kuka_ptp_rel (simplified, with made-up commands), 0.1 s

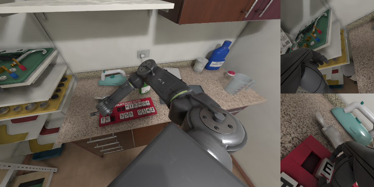R joints 83 26 -119 98 40 -73 120, 531 -124 931, 0 0 -100, 89 -46 0, 23, tips 13 15 91, 14 63 91, 5 38 53, -9 35 47, -18 35 43. L joints 132 43 -115 105 88 -68 62, 547 166 1295, 0 0 -100, -100 0 0, 81, tips 13 10 103, 18 -89 104, 3 -90 105, -11 -90 102, -24 -88 86. Torso joints 856. Base. Head -41 48. Camera 114 -51 1524, 50 -44 -75, -66 -75 0

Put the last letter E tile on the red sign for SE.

R: PTP_REL {A1 -0.37, A2 -0.14, A3 -0.04, A4 -0.48, A5 -0.24, A6 0.27, A7 0.00}
R: GRIP(7.3)
L: PTP_REL {A1 -0.04, A2 -0.03, A3 -0.01, A4 -0.08, A5 0.01, A6 0.02, A7 -0.04}
